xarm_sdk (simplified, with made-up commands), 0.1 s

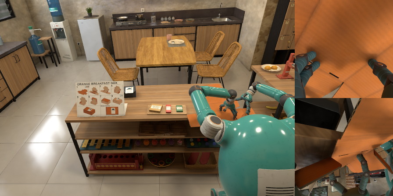R 590 -130 838, -35 63 -70, -91 -42 7, 126, tips 0 -98 129, 12 96 133, -12 96 133. L 547 -36 823, 27 -11 -96, 71 70 12, 103, tips 0 59 146, 12 -64 146, -12 -58 147. Base. Camera -726 521 1813, 84 6 -54, 3 -100 -6
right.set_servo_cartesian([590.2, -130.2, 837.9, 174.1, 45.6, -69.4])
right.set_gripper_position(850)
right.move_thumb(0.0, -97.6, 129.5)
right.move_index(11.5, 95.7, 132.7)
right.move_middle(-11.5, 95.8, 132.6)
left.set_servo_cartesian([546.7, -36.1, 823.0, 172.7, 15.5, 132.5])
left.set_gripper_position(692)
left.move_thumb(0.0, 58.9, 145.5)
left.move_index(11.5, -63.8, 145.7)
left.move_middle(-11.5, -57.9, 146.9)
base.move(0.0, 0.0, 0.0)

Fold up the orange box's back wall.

right.set_servo_cartesian([589.2, -130.9, 837.1, 173.6, 46.5, -67.8])
right.move_thumb(0.0, -93.3, 132.9)
right.move_index(11.5, 96.5, 132.1)
right.move_middle(-11.5, 96.5, 132.1)
left.set_servo_cartesian([552.1, -35.7, 810.7, 176.7, 11.5, 133.4])
left.set_gripper_position(596)
left.move_thumb(0.0, 49.9, 146.5)
left.move_index(11.5, -52.8, 147.7)
left.move_middle(-11.5, -50.9, 147.9)
base.move(-0.1, -0.1, 0.0)
